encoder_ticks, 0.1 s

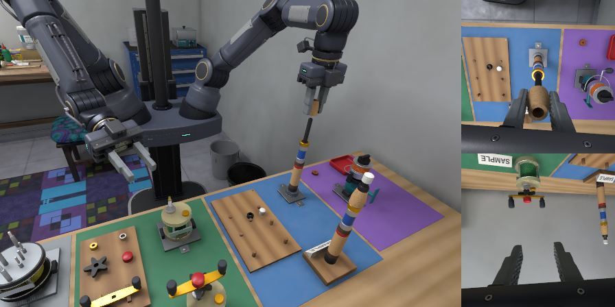R joints 6 29 7 115 -35 -28 0, 598 -113 253, 83 43 -34, -46 89 0, 42. L joints 23 33 35 60 -39 93 7, 543 348 318, 0 0 -100, -2 100 0, 28. Torso joints 495. Base. Camera 1049 -100 583, -77 32 -56, 35 93 6
2116,2378,2123,3351,1647,1729,2050,42,2312,2425,2448,2736,1604,3111,2130,28,495,0,0,2048

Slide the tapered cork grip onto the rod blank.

2116,2378,2123,3351,1647,1729,2050,42,2319,2429,2445,2752,1604,3092,2133,0,495,0,0,2048
